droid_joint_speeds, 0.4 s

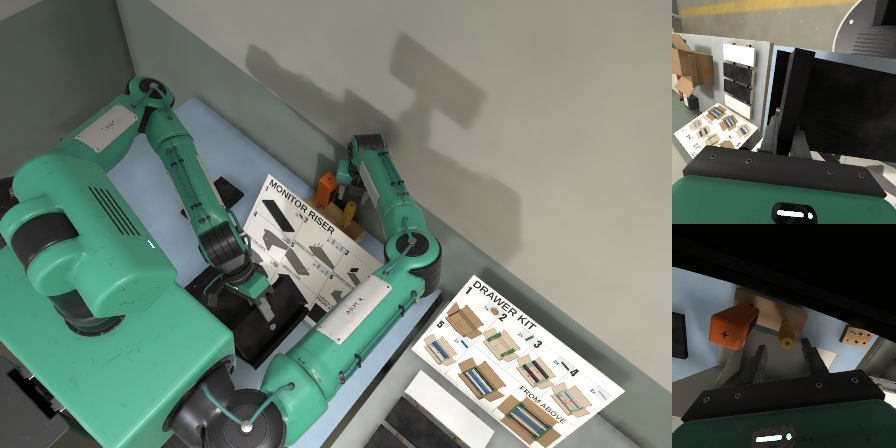R joints 87 6 -112 58 100 -69 23, 713 -17 227, 0 0 -100, 46 -89 0, 50. L joints 72 24 -102 133 50 -55 -64, 310 -77 276, -1 -58 -82, 0 82 -58, 16. Torso joints 849. Base. Camera 14 -324 1378, 45 22 -86, 63 -77 14

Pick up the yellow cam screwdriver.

[-0.03, 0.00, 0.00, -0.02, -0.01, 0.01, 0.01, 0.55, 0.00, 0.00, 0.00, 0.00, 0.00, 0.00, 0.00, 1.00, 0.000, 0.000, 0.000, 0.000]
